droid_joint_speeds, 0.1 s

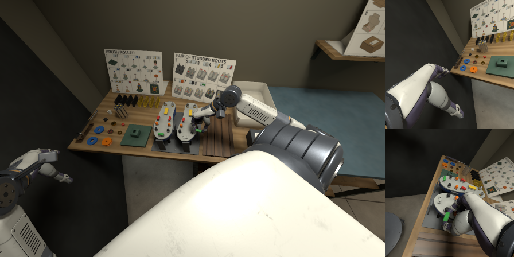R joints -23 54 18 127 76 -68 -7, 370 -305 154, -13 19 -97, 86 52 -1, 14, tips 15 27 124, 15 66 125, 7 45 63, -10 42 56, -22 42 50. L joints 19 18 -10 135 12 -102 28, 496 197 253, 18 -9 -98, -98 -8 -18, 96, tips 15 12 123, 21 -106 124, 4 -106 125, -13 -107 122, -28 -104 102. Torso joints 818. Base. Head -40 54. Camera 106 -47 671, 45 -37 -81, -64 -77 0

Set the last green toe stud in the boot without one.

[1.35, -0.28, -1.17, -0.81, 0.79, -0.53, -0.27, 1.00, 0.000, 0.000, 0.000, 0.000, 0.000, 0.000, 0.000, 0.000, 0.000, 0.000, 0.000, 0.000, 0.000, 0.000, 0.000, 0.02, 0.00, 0.00, 0.01, 0.00, -0.02, 0.00, 0.00, 0.000, 0.000, 0.000, 0.000, 0.000, 0.000, 0.000, 0.000, 0.000, 0.000, 0.000, 0.000, 0.000, 0.000, 0.000, -0.005, 0.000, 0.000, 0.00, 0.00, 0.00]
